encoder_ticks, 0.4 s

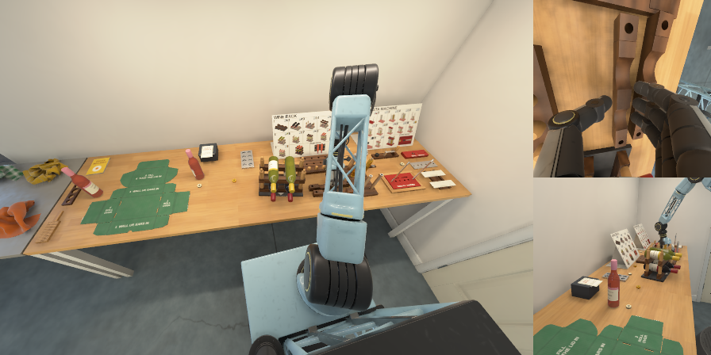R joints 21 53 -13 97 4 48 151, 571 -350 58, -31 3 -95, -95 9 31, 34, tips 0 -30 176, 30 27 178, 0 28 178, -30 27 178. Torso joints 576. Base. Camera 14 185 921, 61 -14 -78, -23 -97 0
2290,2646,1896,3151,2090,2591,3769,34,0,-30,176,30,27,178,0,28,178,-30,27,178,576,0,0,2048

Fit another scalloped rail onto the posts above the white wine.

2293,2663,1898,3159,2093,2566,3767,34,0,-29,176,30,27,178,0,28,177,-30,27,178,576,0,0,2048
